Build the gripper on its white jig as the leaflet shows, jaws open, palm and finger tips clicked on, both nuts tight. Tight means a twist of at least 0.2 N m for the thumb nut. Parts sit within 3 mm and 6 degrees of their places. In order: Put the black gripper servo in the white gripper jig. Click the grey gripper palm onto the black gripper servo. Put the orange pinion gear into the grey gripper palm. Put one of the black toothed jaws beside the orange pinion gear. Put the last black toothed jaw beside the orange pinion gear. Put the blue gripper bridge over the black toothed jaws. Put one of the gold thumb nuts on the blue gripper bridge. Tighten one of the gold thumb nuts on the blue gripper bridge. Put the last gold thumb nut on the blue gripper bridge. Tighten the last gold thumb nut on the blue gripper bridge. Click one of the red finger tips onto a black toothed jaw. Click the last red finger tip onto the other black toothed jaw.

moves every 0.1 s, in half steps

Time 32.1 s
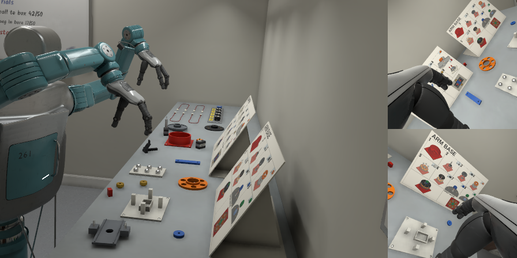C514 R456571529500600500591500459096t515488623i521606624m504606625e401532474 L458555644500600500409500541096t515512623i521394624m504394625e408566682

hold
Rm500498500
Ri498500500m500481499
Ri496500500m500456485
Ri495500500m501445462
Rm502458456
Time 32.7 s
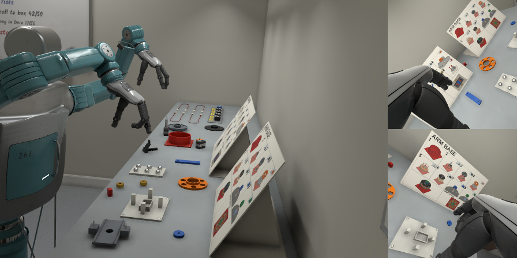C514 R456571529500600500591500459076t515488623i517605624m505553600e401532474 L458555644500600500409500541096t515512623i521394624m504394625e408566682

Ri498500500m502482468
hold
Rm500499494
Rm500500496
hold
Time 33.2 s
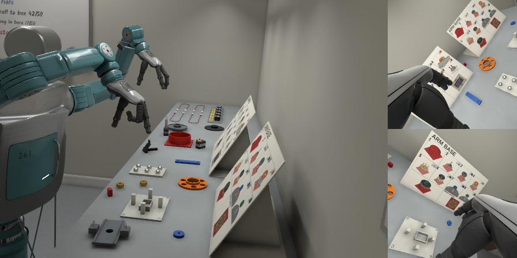C514 R456571529500600500591500459072t515488623i516605624m506544575e401532474 L458555644500600500409500541096t515512623i521394624m504394625e408566682

R499502504504502501500m500500498
R498506510509504503500
R496508518518508504500e499500497
R494512523525510507500e496494499
R492512529531514509500e498500495
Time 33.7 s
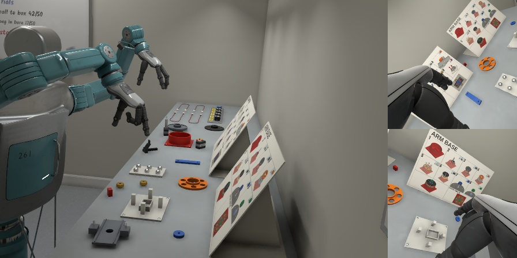C514 R455573534496599515588510454072t515488623i516605624m506544574e401532473 L458555644500600500409500541096t515512623i521394624m504394625e408566682

R489512536538520512500e499502496
R487510542543524516500e499502496
R487506548550530520500e499502496
R485502554555536524500e499502496
R486496557559542530500e499506491
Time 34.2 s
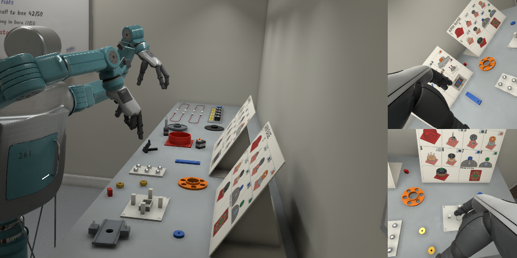C514 R451574548491581558569547445072t515488623i516605624m506544574e400532472 L458555644500600500409500541096t515512623i521394624m504394625e408566682

R487486559564548536500e498506489
R492476559568554542500e499504491
R497466556570560549500e497502490
R504458553573566558500e500508489
R513448545574570567500e500508489
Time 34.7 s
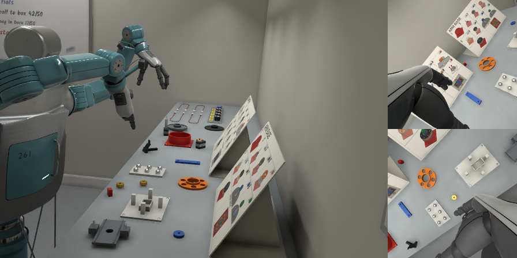C514 R451564565511529595509595470072t515488623i516606624m506544574e400533470 L458555644500600500409500541096t515512623i521394624m504394625e408566682

R523440536575572576500e498506489
R534436525576574585500e498506489
R545434512577574592500e498510487
R554436496579574599500e498506489
R564440483581572606500e498510487
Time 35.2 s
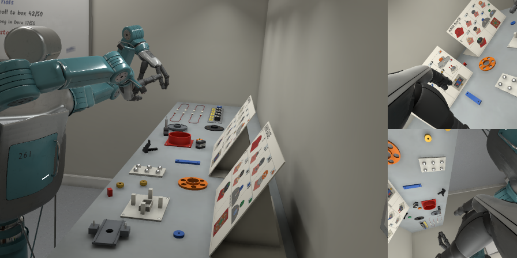C514 R465545568567498574443561554072t515488623i516606624m506544574e399535467 L458555644500600500409500541096t515512623i521394624m504394625e408566682

R570446470583568611500e498508489
R573456458587564612500
R579466446591562614500
R582476438597562614500
R576484442597562607500
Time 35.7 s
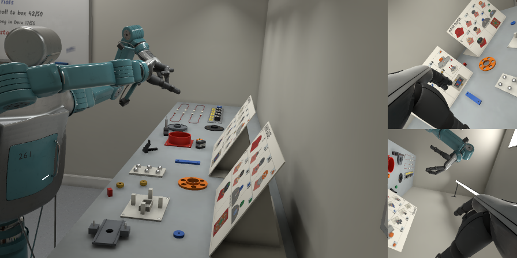C514 R486537553584538538487445583072t515488623i516606624m506544574e399536465 L458555644500600500409500541096t515512623i521394624m504394625e409566682

R562494459586560591500
R543504481564556570500
R521514501542550555500e506480532
R502524511525546547500e509484535
R488538515516544544500e508484537
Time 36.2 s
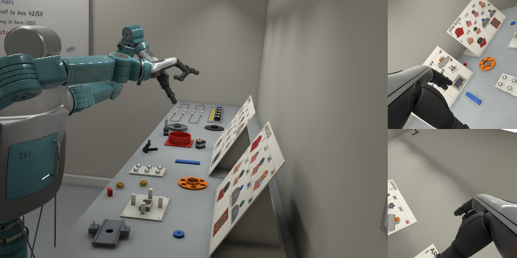C514 R493542549568568526558428538072t515488623i516606624m506544574e400532471 L458555644500600500409500541096t515512623i521394624m504394625e408566682

R476548513508542543500e505480540
R465552509501540543500e501478539
R460558500500538542500e500482534
R457554489498538542500e502486530
R460552475497538539500e501492522
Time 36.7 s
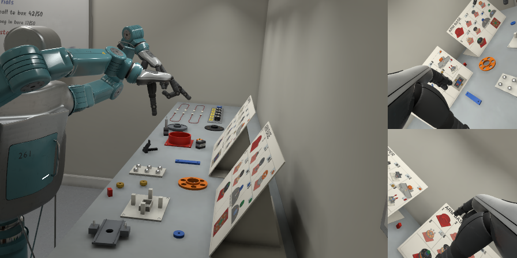C514 R483557548543590507590457509072t515488623i516606624m506544574e401528480 L458555644500600500409500541096t515512623i521394624m504394625e408566682

R466544458497538537500e502496513
R474540444498538535500e503504503
R479534435501538532500e503508492
R484530433504538531500e504512489
R488524434503534527500e505514487
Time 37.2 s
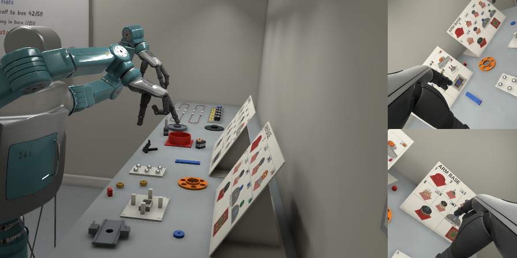C514 R475567532515599499596486476072t515488623i516606624m506544574e401529480 L458555644500600500409500541096t515512623i521394624m504394625e408566682

R489522441504528523500
R490518450503524520500
R491514461503518516500
R494510476501512509500
R496504488501506504500
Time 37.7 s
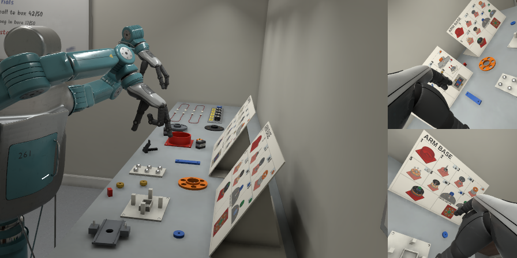C514 R472571522501600500592500460072t515488623i516606624m506544574e402532476 L458555644500600500409500541096t515512623i521394624m504394625e408566682

R499500496499502502500
hold
hold
B500501501
B502506505
B504514512
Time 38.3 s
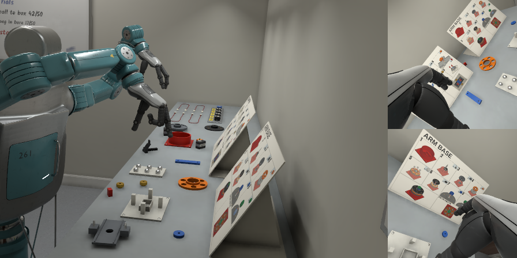C514 R473571523500600500592500460072t515488623i516606624m506544574e403532477 L458554645500600500409500540096t515512623i521394624m504394625e408566684

B506523520
B508532528
B510539535
B511546540
B512552545
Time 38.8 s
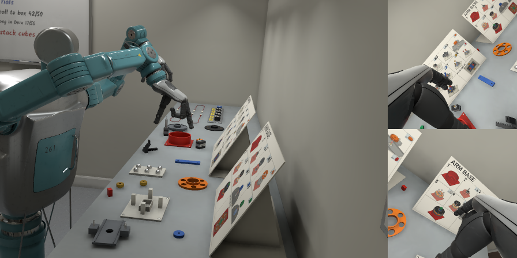C514 R489571555500600500596500471072t515488623i516606624m506544574e424532501 L460555674500600500404500530096t515512623i521394624m504394625e406566707

B513557550
B514561553
B514564555
B514565557
B514565558
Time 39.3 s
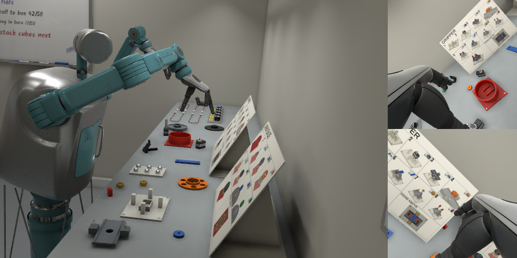C514 R508571616500600500600500491072t515488623i516606624m506544574e456532550 L454555727500600500400500509096t515512623i521394624m504394625e394566747

B514564557
B514562555
B514559552
B513555548
B511550543
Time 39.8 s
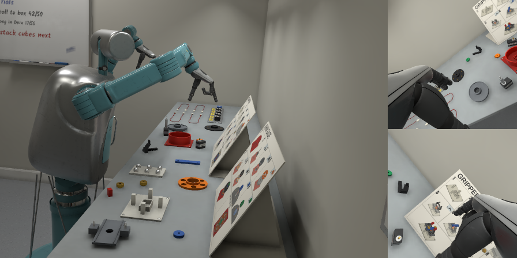C514 R513571680500600500599500512072t515488623i516606624m506544574e476532604 L438555777500600500401500488096t515512623i521394624m504394625e375566784

B510543538
B509535532
B507528525
B505520517
B503511509
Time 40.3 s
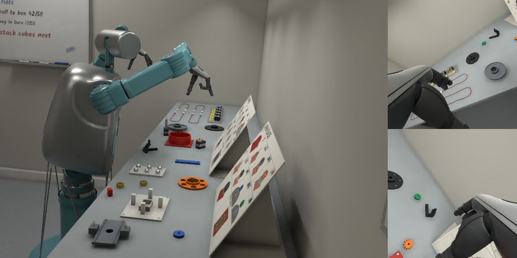C514 R510571715500600500597500524072t515488623i516606624m506544574e482532635 L424555803500600500403500477096t515512623i521394624m504394625e361566802

hold
hold
hold
hold
hold
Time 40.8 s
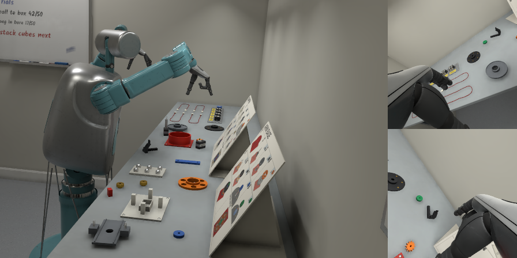C514 R510571715500600500597500524072t515488623i516606624m506544574e482532636 L423555803500600500403500476096t515512623i521394624m504394625e361566803

hold
R503512492500480500500t500501500i500499500
R506524483500458500500t500507502i500493502
R512536472500438500500t500512501i500489501
R513544469499424502500t500515501i500485501
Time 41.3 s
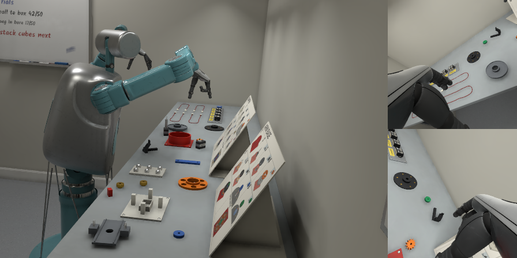C514 R511575712500600500587500549062t515494625i516599625m506544574e487537627 L423555803500600500403500476096t515512623i521394624m504394625e361566803

R514550467499416502500t500511500i500488500e530560422
R515552465502412501500t500510500i500488500
R514552462502408501500t500511500i500488500
R515552463500408500500t500512500i500488500
R517554466500408500500t500510500i500495500
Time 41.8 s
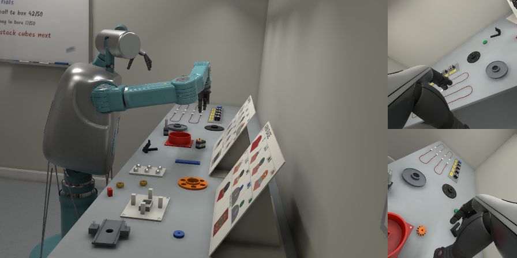C514 R515589703500600500524500597033t515512625i516578626m506544574e493556611 L423555803500600500403500476096t515512623i521394624m504394625e361566803

R515554465500408500500t500508500i500495500
R514554467500408500500t500508499i500489498m500500499
R513554469500410500500t500499500i500498500m501500500
R510552474498418499500t500502500i500498500m500500501e499522557
R507548479498432499500t500499500i500504501m500500501e497510556
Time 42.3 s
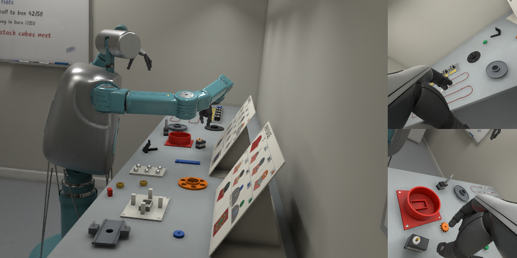C514 R518603694499600501447499585023t515520625i516572625m507544574e494569619 L424555803500600500403500476096t515512623i521394624m504394625e361566803

R505544485499452497500i499502500
R504540489498472499500
R502526494498488499500
hold
hold
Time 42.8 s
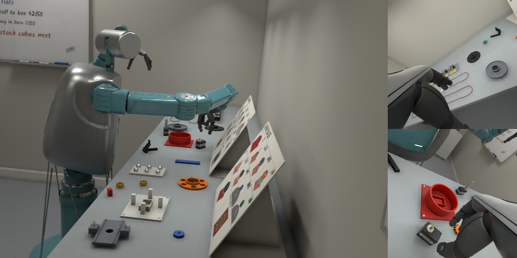C514 R519611692500600500428500569023t515520624i515574625m506544574e494572626 L423555803500600500403500476096t515512623i521394624m504394625e361566803

hold
R489520502500498500500
R478540503
R480552501
R492550499
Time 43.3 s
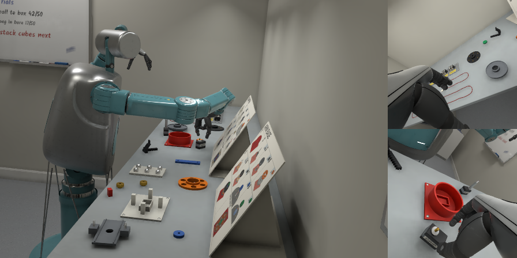C514 R516618692500600500427500568023t515520624i515574625m506544574e494576623 L423555803500600500403500476096t515512623i521394624m504394625e361566803

R500542500
R502530501
R500516500
hold
R500500500
